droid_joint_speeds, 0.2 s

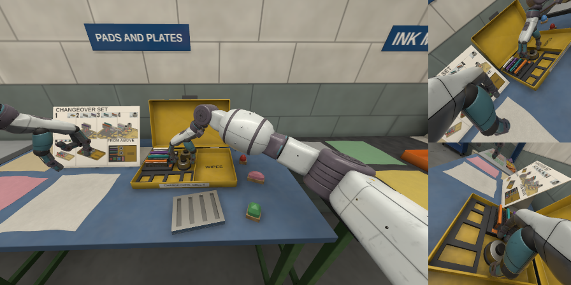R joints 112 17 -72 78 88 -67 -22, 816 147 901, 1 0 -100, 21 98 0, 64, tips 21 15 153, 30 100 155, 6 100 155. L joints 90 86 -40 113 90 -69 6, 652 470 1026, 1 0 -100, -94 35 -1, 39, tips 21 -17 153, 21 -99 155, 8 -54 93. Torso joints 325. Base. Camera 257 0 1302, 88 0 -48, 0 -100 0

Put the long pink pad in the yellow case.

[0.07, -0.01, 0.05, 0.01, 0.03, -0.08, 0.03, 0.54, 0.005, 0.034, 0.000, 0.000, -0.025, 0.000, 0.000, -0.025, 0.000, 0.00, 0.01, 0.00, 0.00, 0.00, 0.00, 0.00, 0.67, 0.000, 0.000, 0.000, 0.000, 0.000, 0.000, 0.000, 0.000, 0.000, 0.000, 0.000, 0.000, 0.00]
